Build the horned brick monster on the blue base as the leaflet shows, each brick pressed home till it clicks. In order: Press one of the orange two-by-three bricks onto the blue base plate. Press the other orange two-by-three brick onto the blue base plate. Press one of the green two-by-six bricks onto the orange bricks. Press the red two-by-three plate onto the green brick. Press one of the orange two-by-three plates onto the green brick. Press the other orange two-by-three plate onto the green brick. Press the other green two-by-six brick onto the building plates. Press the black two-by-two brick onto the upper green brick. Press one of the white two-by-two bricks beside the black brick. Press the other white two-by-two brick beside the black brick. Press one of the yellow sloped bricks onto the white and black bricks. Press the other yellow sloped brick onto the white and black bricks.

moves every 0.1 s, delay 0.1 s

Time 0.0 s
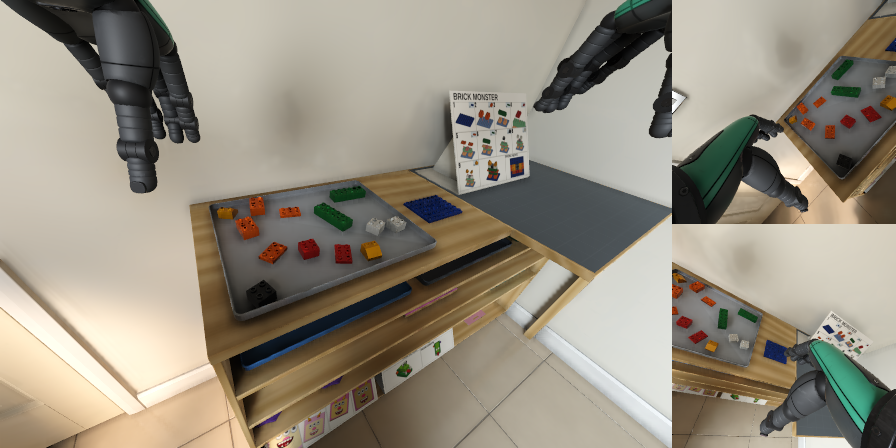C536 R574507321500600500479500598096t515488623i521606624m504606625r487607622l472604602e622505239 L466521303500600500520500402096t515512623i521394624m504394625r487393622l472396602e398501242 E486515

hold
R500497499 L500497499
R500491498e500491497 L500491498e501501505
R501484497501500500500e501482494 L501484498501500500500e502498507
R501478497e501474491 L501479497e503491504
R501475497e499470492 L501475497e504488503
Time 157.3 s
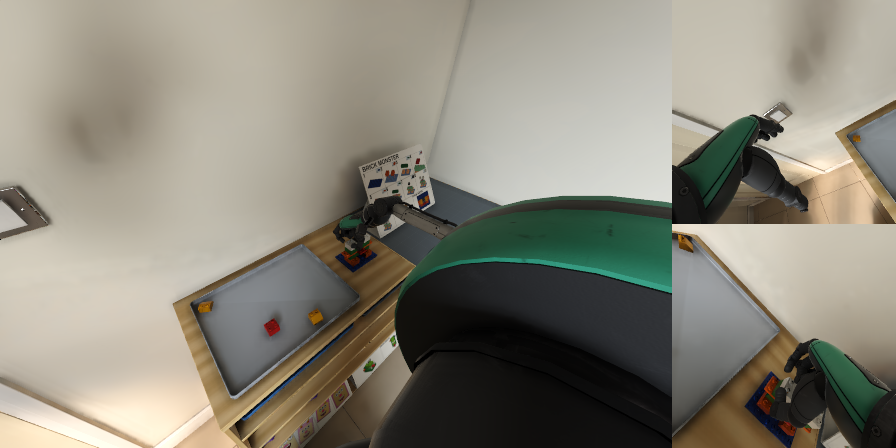C538 R513636390500600502414499551014t518526607i518567608m506544568r490541560l478540554e583575312 L404531302499600500570500428096t515512623i521394624m504394625r487393622l472396602e395538224 E455537

R475499452499469500500m500499505r500500504
R475500452499469500500m500499504r500500502l500500503
R475501452499469500500r500500502l500500502
R475501452499469501500
R475504452498468500500
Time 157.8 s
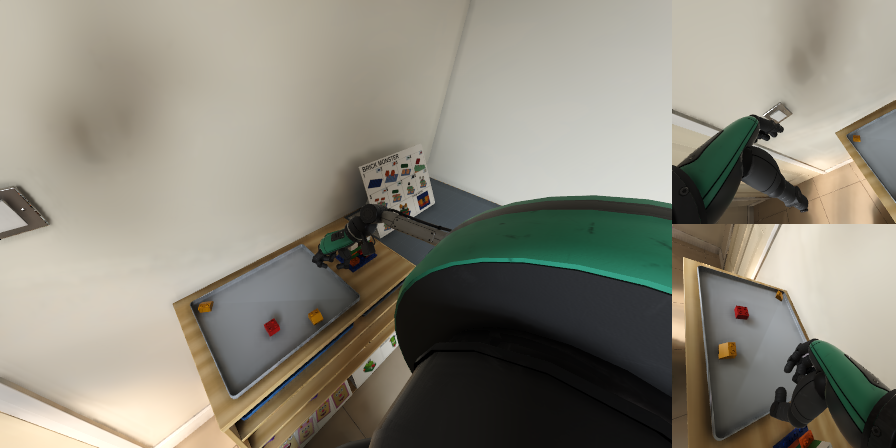C538 R499636365500600501400500496013t518527607i518567608m506543574r490541565l478540559e583576312 L404531302499600500570500428096t515512623i521394624m504394625r487393622l472396602e395538224 E455537

R476507453498468500500r500499501
R479518461499469500500
R484532471499469500500
R491535483500475500500
R496528493500483500500
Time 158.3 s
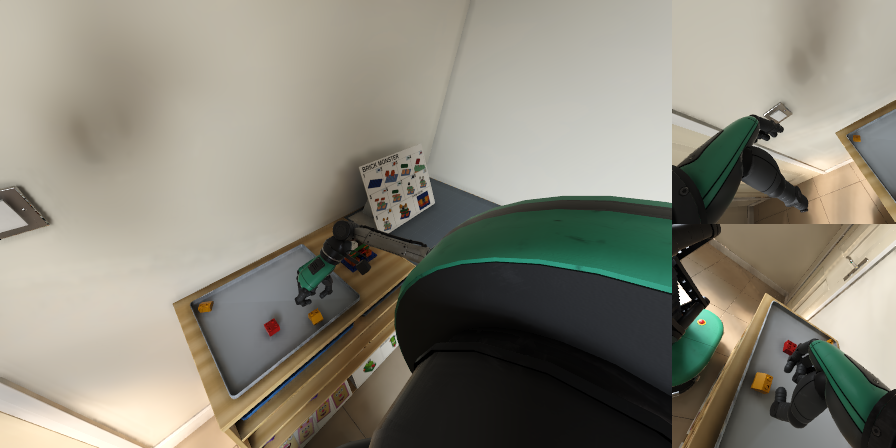C538 R490648347500600499417500444013t518527606i518567608m506543574r490540566l478540559e572584314 L404531302499600500570500428096t515512623i521394624m504394625r487393622l472396602e395538224 E455537

R499518499500491500500
R500509500
R501503500
hold
hold
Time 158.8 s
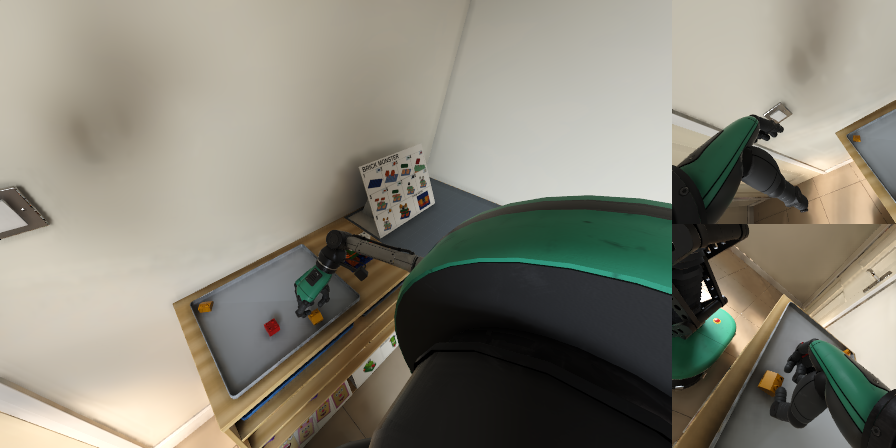C538 R489653346500600499422500437013t518527606i518567608m506543574r490540566l478540559e568586314 L404531302499600500570500428096t515512623i521394624m504394625r487393622l472396602e395538224 E455537

R500501500
R500504501500501500500
R500507502
R500509501
R500509500
R500507500
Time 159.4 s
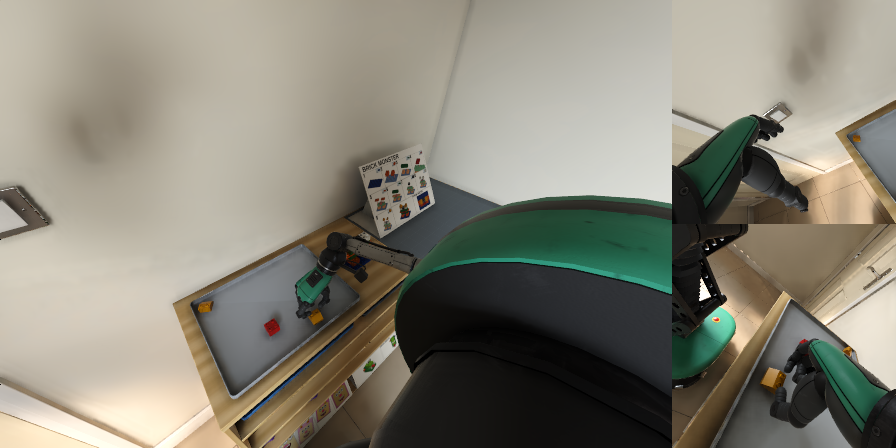C538 R490657347501600499422500438013t518527606i518567608m506543574r490540566l478540559e567587314 L404531302499600500570500428096t515512623i521394624m504394625r487393622l472396602e395538224 E455537

R500505500
R500503500
hold
Rt499501500i499501500
hold
Rt500503500i500498501
Rt500505500i500496501
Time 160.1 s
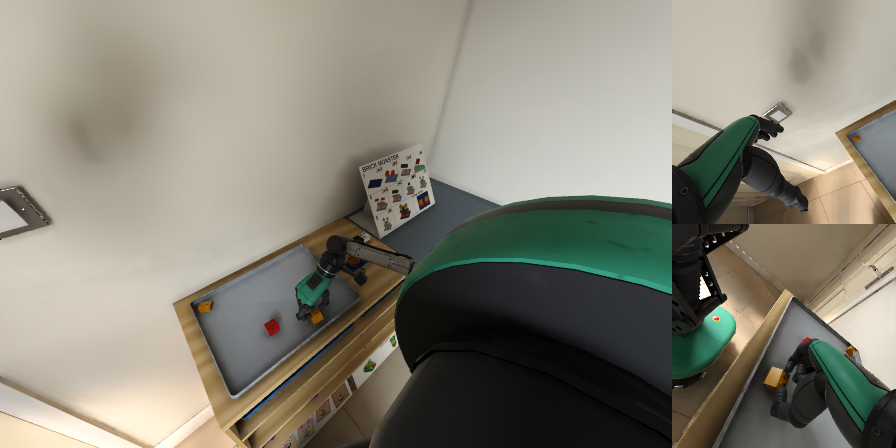C538 R489658347500600499422500438012t517528606i517566607m506543574r490540566l478540559e566588314 L404531302499600500570500428096t515512623i521394624m504394625r487393622l472396602e395538224 E455537

hold
Rt500501500i500499500
Rt501503498i501497498m500500498r500501498l501500499
Rm500500497r500500497l501500498
Rt500504499i500496499m500500497l501500497
Rm500500497r500500497
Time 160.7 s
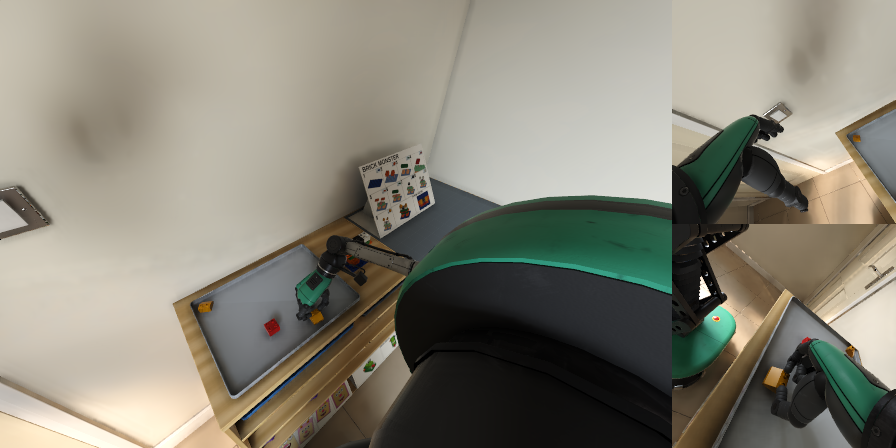C538 R489658347500600499422500438010t518529606i518565607m506544572r490540564l479540558e566588314 L404531302499600500570500428096t515512623i521394624m504394625r487393622l472396602e395538224 E455537

hold
hold
Rm500500499r500501498l500501499
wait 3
R501500500
R501493500
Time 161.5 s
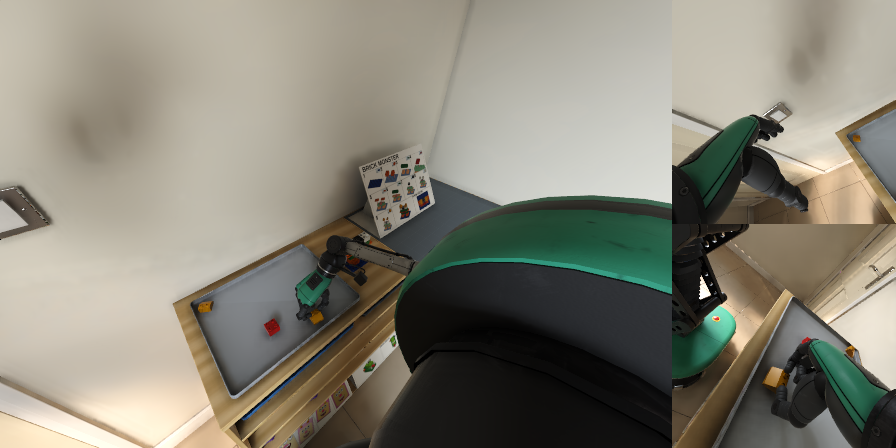C538 R490658347500600499422500438010t517529606i517565607m506544569r490541561l479541555e567588314 L404531302499600500570500428096t515512623i521394624m504394625r487393622l472396602e395538224 E455537

R501483501500502500500
R504468506500509501500
R509458511500517501500t501505498i501495498m500500498r500501499l500500499
R515459521500522500500
R520467530500524500500t501507497i501493497m500501498r500501498l500500498
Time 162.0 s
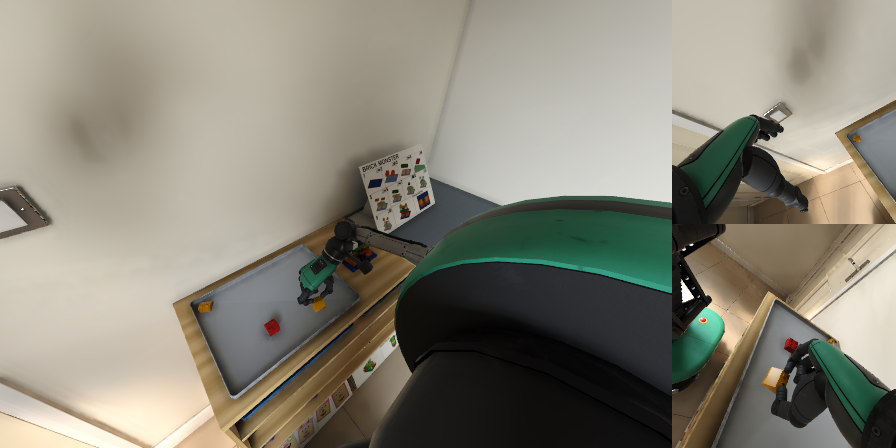C538 R493642352500600500410500457010t518529607i518565608m506544567r490542560l478541554e577580314 L404531302500600500570500428096t515512623i521394624m504394625r487393622l472396602e395538224 E455537

R523474537499524500500
R524478540499524500500t500508497i501492497m500501498r500501498l500501498
R526483542500524500500
R527487542500524500500m500500497r500501498l500501498
R527491543500524500500
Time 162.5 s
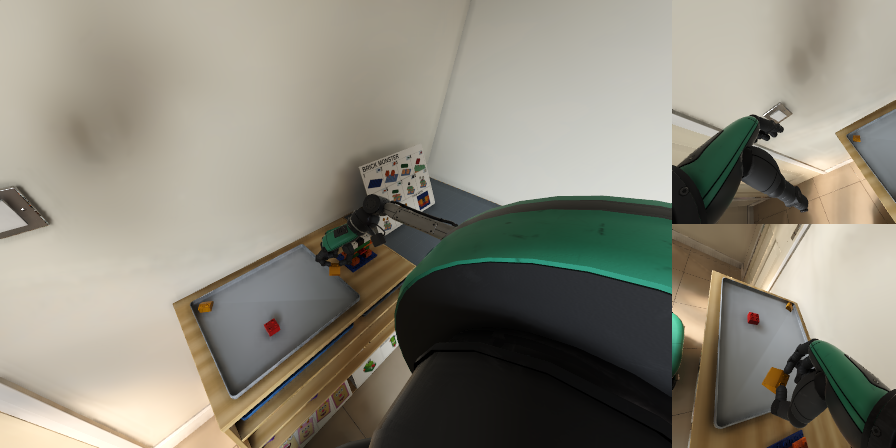C538 R507631373499600499400499501010t518529607i517565608m506545564r490543557l478542552e584573313 L404531302500600500570500428096t515512623i521394624m504394625r487393622l472396602e395538224 E455537

R527494544501524500500
R527497544501524499500e501493504
R528499544500524499500e499493506
R527499545500525500500
R527500545501525500500
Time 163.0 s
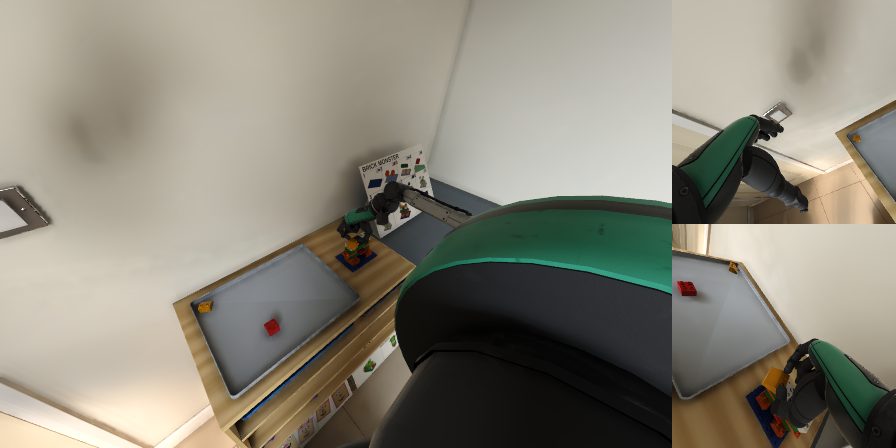C538 R522629397499600499411499545010t518529607i517565608m506545563r490543556l478542551e584570316 L404531302499600500570500428096t515512623i521394624m504394625r487393622l472396602e395538224 E455537

R527501544501524499500
R526504541501523499500
R518509529501517499500
R509513515501510499500
R503511506501505499500
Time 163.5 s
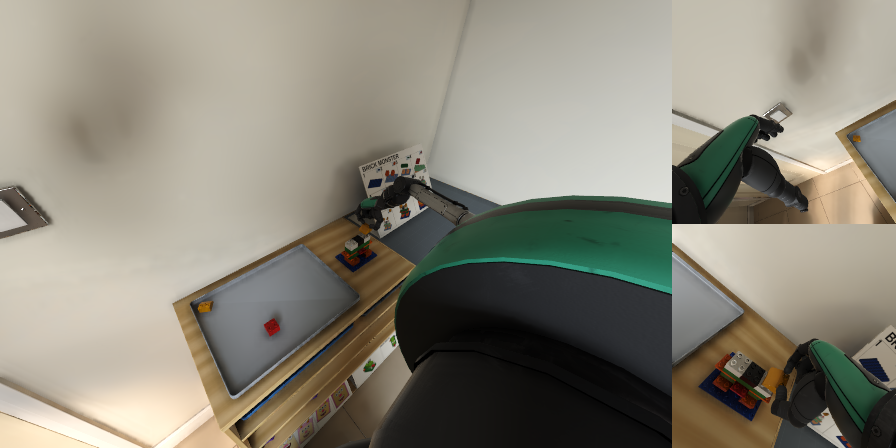C538 R534632414499600500432499573010t518529607i517565608m506545563r490543556l478542551e578571320 L404531302499600500570500428096t515512623i521394624m504394625r487393622l472396602e395538224 E455537

R500505502
hold
hold
R500500499
hold
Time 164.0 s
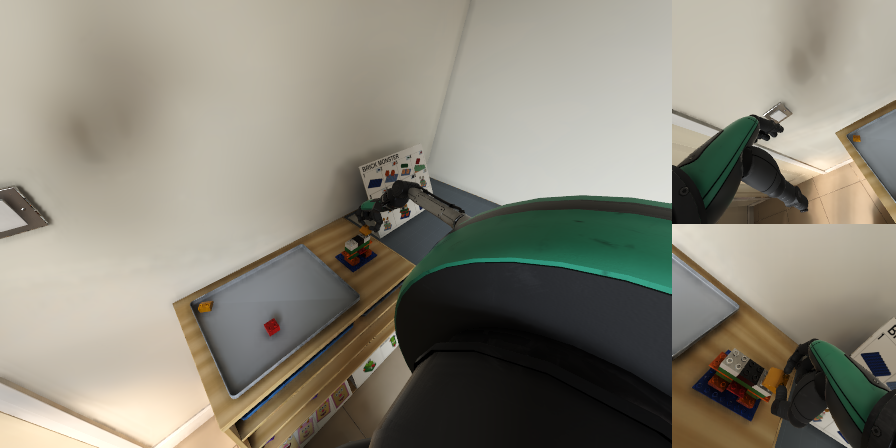C538 R534634415500600501433499574010t518529607i517565608m506545563r490543556l478542551e577572320 L404531302499600500570500428096t515512623i521394624m504394625r487393622l472396602e395538224 E455537

R500500500
hold
hold
R499501499500498501500
R499501498499497501500
R498502498499496501500
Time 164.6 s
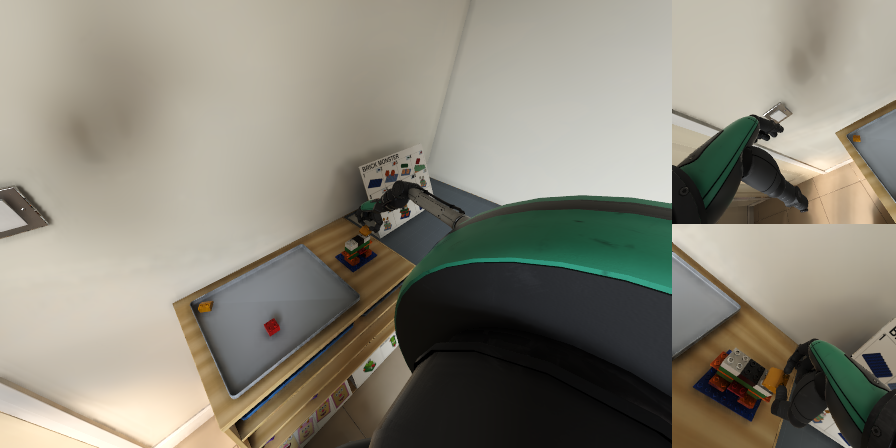C538 R534634414499600500431499572010t518529607i517565608m506545563r490543556l478542551e577572320 L404531302499600500570500428096t515512623i521394624m504394625r487393622l472396602e395538224 E455537

R498502499499496501500
R499502499
R500502500
R500502500
R500501499
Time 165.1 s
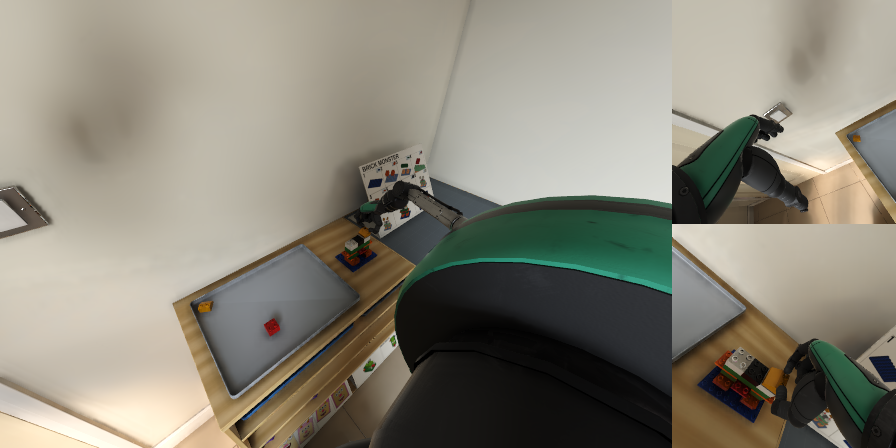C538 R533635414498600499429499570010t518529607i517565608m506545563r490543556l478542551e575573320 L404531302499600500570500428096t515512623i521394624m504394625r487393622l472396602e395538224 E455537

R500501499
R501502500
hold
R500502500
hold
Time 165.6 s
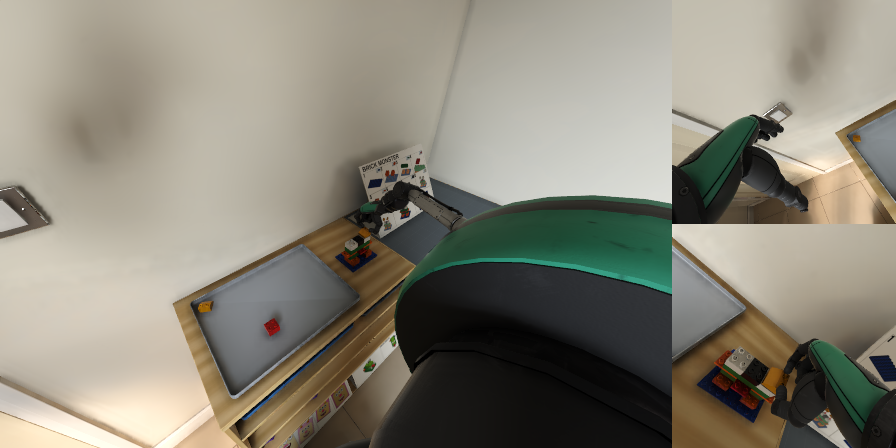C538 R533636414498600499429499570010t518529607i517565608m506545563r490543556l478542551e575573321 L404531302499600500570500428096t515512623i521394624m504394625r487393622l472396602e395538224 E455537

R499503500
R499505499501500498500
R498507498502500497500
R498509496502500497500
R498511496502500497500
R498513496501500497500
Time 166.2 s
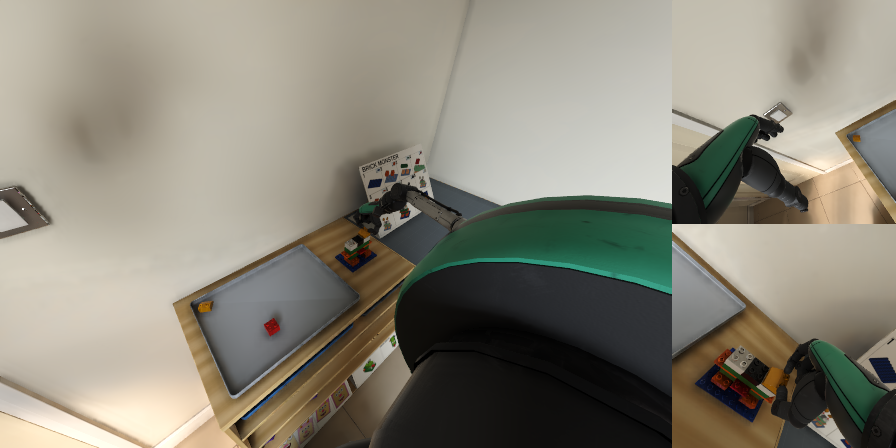C538 R533636414501600503429499570011t517529606i518565607m506545563r490543556l478542551e576573320 L404531302499600500570500428096t515512623i521394624m504394625r487393622l472396602e395538224 E455537

R499513496
R500501501500500500500
R501500501
hold
hold
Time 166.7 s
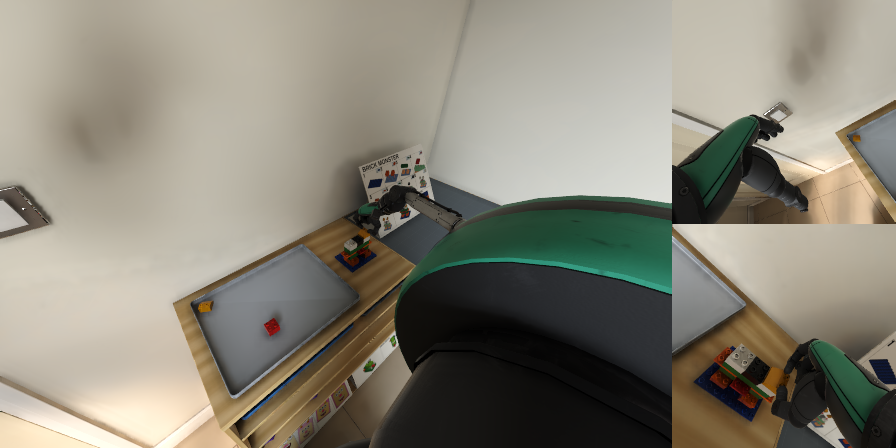C538 R533636414503600504429499570011t517529606i518565608m506545563r490543556l478542551e577573319 L404531302499600500570500428096t515512623i521394624m504394625r487393622l472396602e395538224 E455537

hold
hold
R501501500499500499500t501507497i501493497
Rt500503499i500497499
R501501499t500499500i500501500
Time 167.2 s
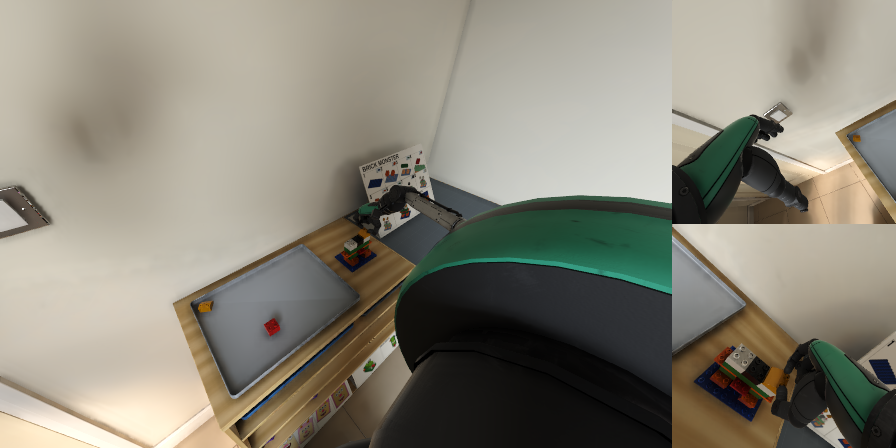C538 R533637414503600504429500570011t517529607i518565608m506545563r490543556l478542551e577573320 L404531302499600500570500428096t515512623i521394624m504394625r487393622l472396602e395538224 E455537

hold
R500500499t500498500i500502500
R497493498500499500500
R493485496500497500500
R478485489501494499500m500499504r500498503l501498502
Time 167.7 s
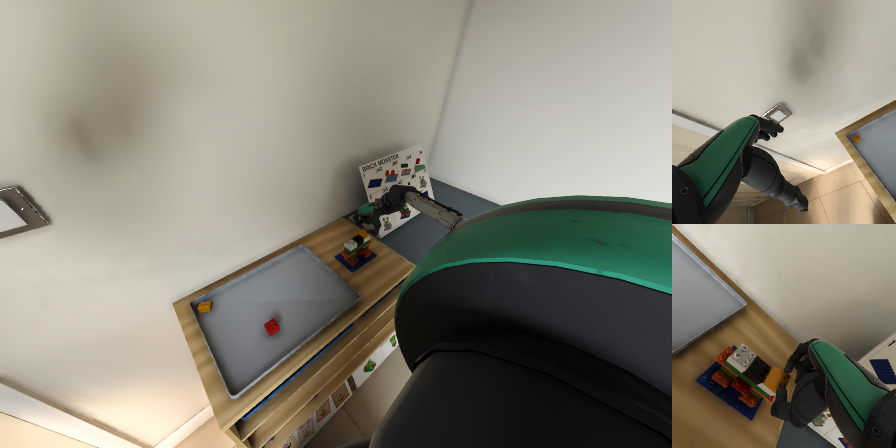C538 R532635413503600504428500569013t517527606i517567608m506545563r490543556l478542551e578572319 L404531302499600500570500428096t515512623i521394624m504394625r487393622l472396602e395538224 E455537

R462490480502492499500m500498507r500499503l500499502
R453495475501490499500m500498507r500498507l501498505
R451498474501490499500m500500506
R451499474502490499500m500501504r500500504
R452500474502489499500m500501503r500500502l500500502
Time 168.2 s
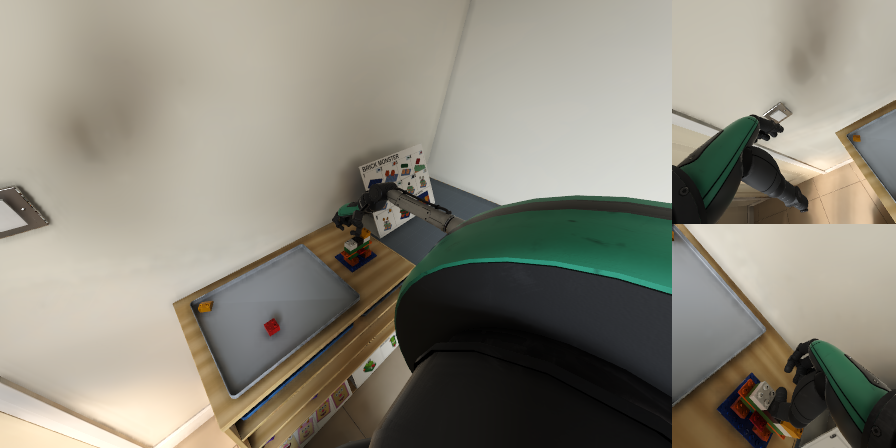C538 R510631403505600507418500557013t517527606i517567608m506543572r490540563l479539556e576573320 L404531302499600500570500428096t515512623i521394624m504394625r487393622l472396602e395538224 E455537

R452500474501489499500r500500502
R451500474501490499500l500500502
R451499474502490500500
R452499474502490500500l500500502
R452500474502489499500
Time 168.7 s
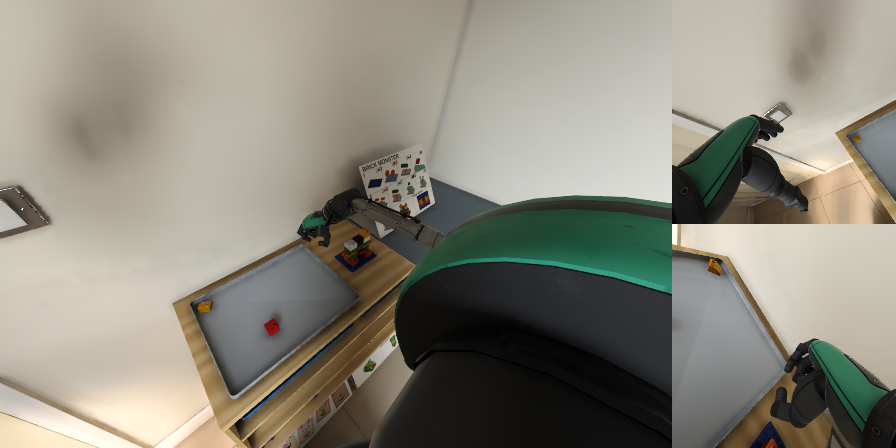C538 R483631389505599511408500540013t517527606i517567608m506543574r490541566l478539559e566580321 L404531302499600500570500428096t515512623i521394624m504394625r487393622l472396602e395538224 E455537

R452500475502489500500
R452500475502490500500
R452500474502490500500
R452501474502490500500
R452503475502490500500
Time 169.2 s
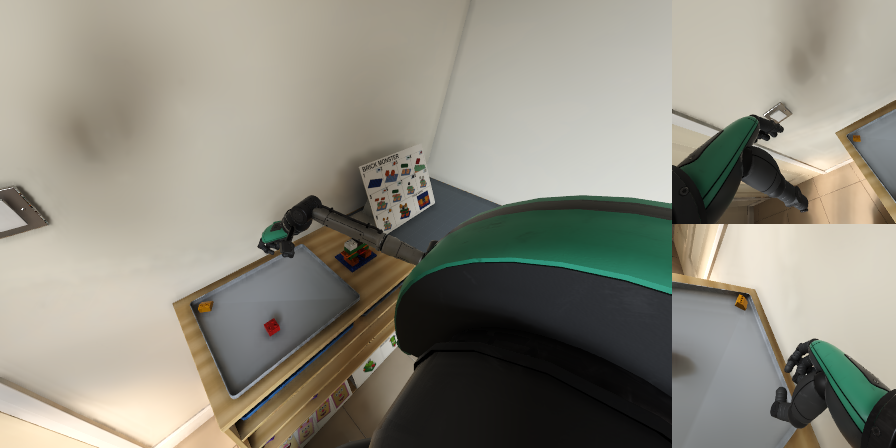C538 R457632376504599515402501521013t517527606i517567608m506543574r490541566l478539560e549586322 L404531302499600500570500428096t515512623i521394624m504394625r487393622l472396602e395538224 E455537

R452505475502490500500
R452506474502489500500
R453507474502489500500
R453507475502490500500
R453509475502490501500
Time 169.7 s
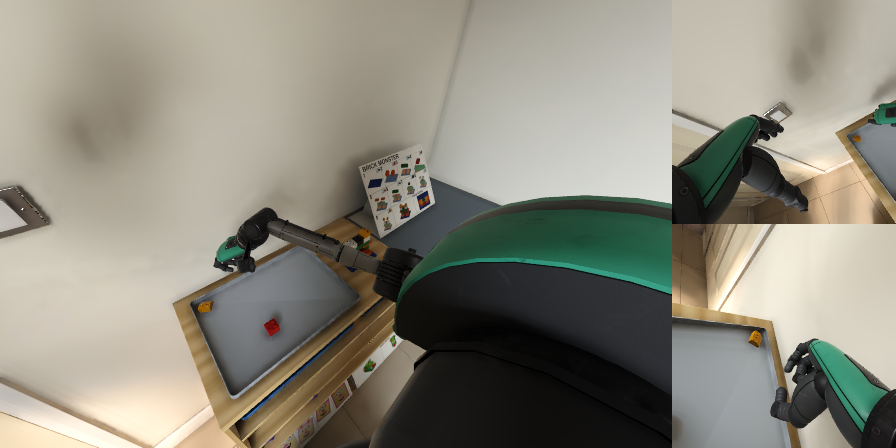C538 R430635362501598519400501501013t517527606i517567608m506543574r490541566l478539560e528587320 L404531302499600500570500428096t515512623i521394624m504394625r487393622l472396602e395538224 E455537

R454512476502490501500
R462523480502490501500
R472535485503490501500
R486536491502492501500
R496527498501495501500
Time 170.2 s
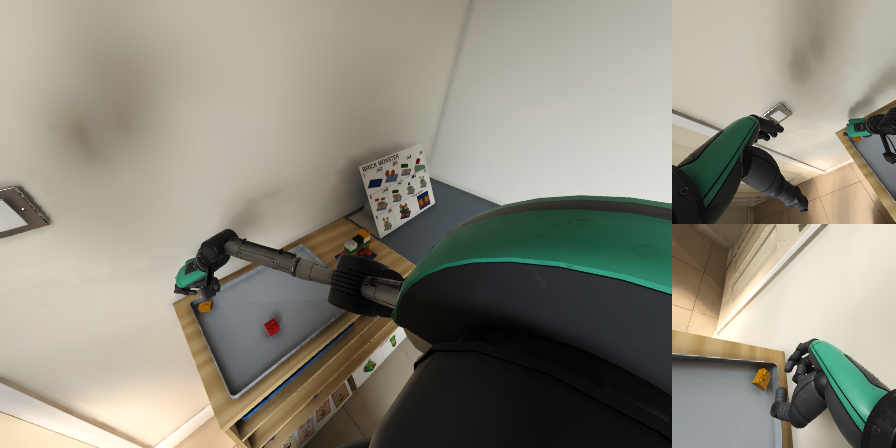C538 R410648352497597522402501482013t517527606i517567608m506543574r490541566l478539560e509586314 L404531302499600500570500428096t515512623i521394624m504394625r487393622l472396602e395538224 E455537

R501517501
R501508500
R501503500
hold
hold
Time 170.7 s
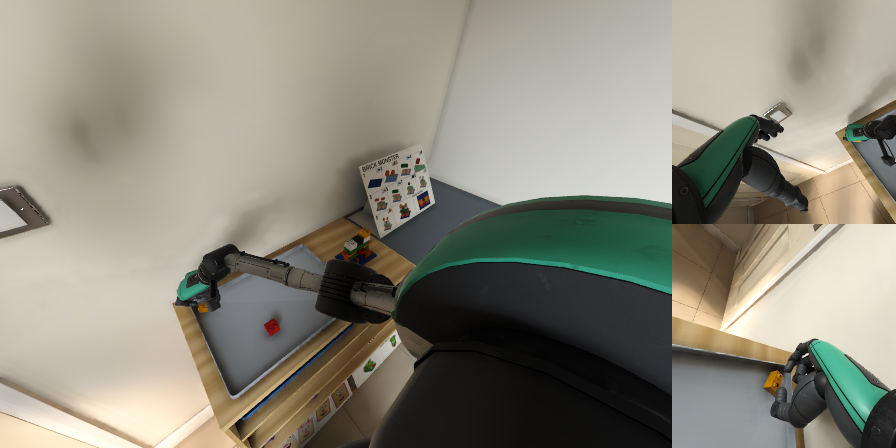C538 R410654352496597523402501479013t517527606i517567608m506543574r490541566l478539560e507586313 L404531302499600500570500428096t515512623i521394624m504394625r487393622l472396602e395538224 E455537

R499504501501500501500
R499507502
R499508501
R499507501
R500507500
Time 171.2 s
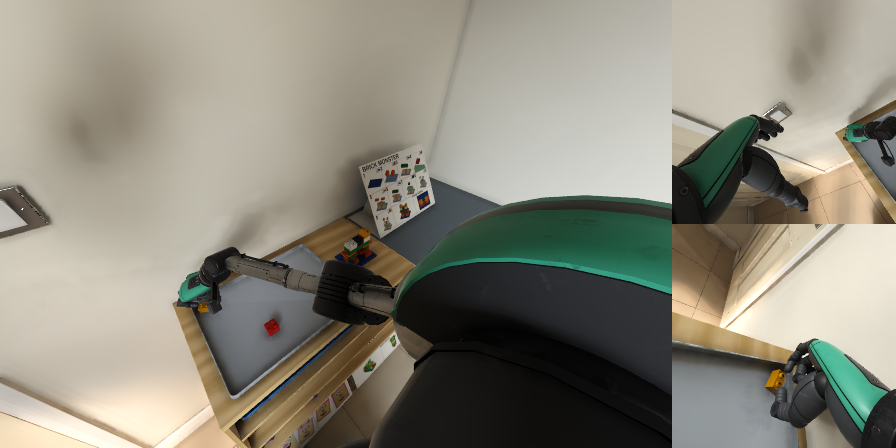C538 R409657352495597523402500479013t517527606i517567608m506543574r490541566l478539560e505586312 L404531302499600500570500428096t515512623i521394624m504394625r487393622l472396602e395538224 E455537

R500506500
R500503500
hold
hold
Rt501503500i500499501
Rt500505500i500496501
